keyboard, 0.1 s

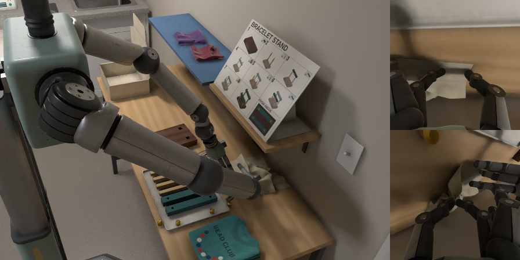R 244 1047 1003, 13 67 73, -64 -51 58, 0, tips 0 -9 144, 23 77 145, 0 8 145, -23 77 145. L 162 1094 1156, 40 91 9, -28 3 96, 37, tips 0 28 144, 23 -103 129, 0 -27 147, -23 -102 130. Base. Camera 1113, 2 61 79, 100 -3 0

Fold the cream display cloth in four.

L> z2 thumb 0 -2 0
